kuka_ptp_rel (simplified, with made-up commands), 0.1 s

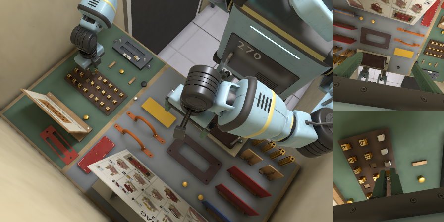R joints 67 76 -76 88 83 -72 104, 400 -529 66, 0 1 -100, -100 2 1, 10. L joints 117 -2 -81 65 -78 104 -110, 459 -60 398, 0 0 -100, 0 -100 0, 110. Torso joints 506. Base. Camera 729 6 1115, -33 -16 -93, -62 78 9

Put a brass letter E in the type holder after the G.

R: PTP_REL {A1 -1.37, A2 2.80, A3 -0.35, A4 5.15, A5 -0.65, A6 0.73, A7 2.72}
R: GRIP(0.0)
